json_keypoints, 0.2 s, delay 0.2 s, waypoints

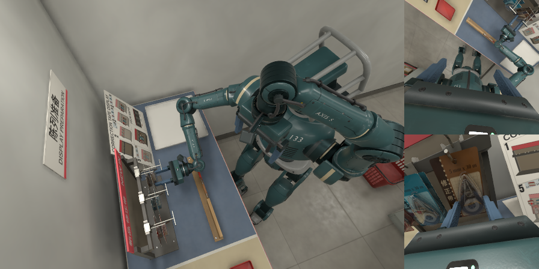R 567 -275 145, 93 -37 0, -37 -93 -10, 52. L 351 28 623, 0 0 -100, 0 -100 0, 110. Base. Camera 639 166 1106, -34 -43 -84, -77 64 -1
{"right": {"points": [455.2, -231.4, 145.2, 580.0, -242.0, 148.9, 553.6, -309.0, 141.9]}, "left": {"points": [350.9, 28.4, 742.8, 351.0, -36.7, 622.9, 351.0, 93.3, 622.7]}, "base": [0.0, 0.0, 0.000]}

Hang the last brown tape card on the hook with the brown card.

{"right": {"points": [454.2, -231.1, 146.3, 582.0, -234.3, 150.3, 549.6, -316.2, 141.6]}, "base": [-0.1, 0.0, 0.000]}
